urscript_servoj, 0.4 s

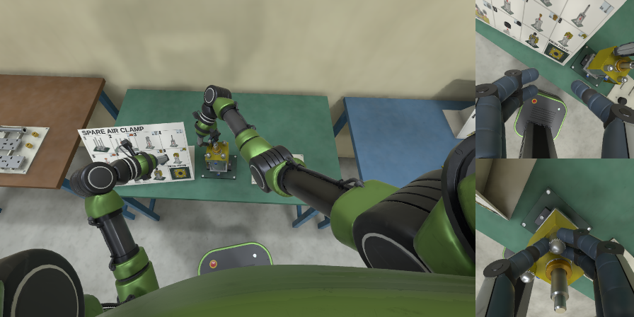R joints -18 34 53 39 -97 77, 597 18 186, 0 0 -100, 53 -84 0, 6, tips 0 -12 144, 12 11 146, -12 11 146. L joints 12 -14 137 45 -92 103, 442 204 341, 40 -2 -92, 29 -95 14, 39, tips 0 29 146, 12 -27 146, -12 -28 146. Torso joints 816. Base. Camera 96 -10 1001, 44 -8 -89, -19 -98 0
servoj([-0.3126, 0.5916, 0.9225, 0.6773, -1.6866, 1.3396]) # right
rq_move(242) # right
set_thumb([0.000, -0.012, 0.144]) # right
set_index([0.012, 0.011, 0.146]) # right
set_middle([-0.012, 0.011, 0.146]) # right
servoj([0.2082, -0.2462, 2.3825, 0.7912, -1.5984, 1.7891]) # left
rq_move(175) # left
set_thumb([0.000, 0.029, 0.146]) # left
set_index([0.012, -0.027, 0.146]) # left
set_middle([-0.012, -0.028, 0.146]) # left
set_torso([0.816])
set_base([0.000, 0.000, 0.0000])

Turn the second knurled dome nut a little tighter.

servoj([-0.3073, 0.4897, 1.0950, 0.6949, -1.4996, 1.6747]) # right
rq_move(255) # right
set_thumb([0.000, 0.015, 0.127]) # right
set_index([0.012, -0.011, 0.135]) # right
set_middle([-0.012, -0.010, 0.134]) # right
servoj([0.2069, -0.2479, 2.3840, 0.7902, -1.5971, 1.7893]) # left
rq_move(174) # left
set_middle([-0.012, -0.029, 0.147]) # left
set_base([0.000, 0.000, -0.0004])
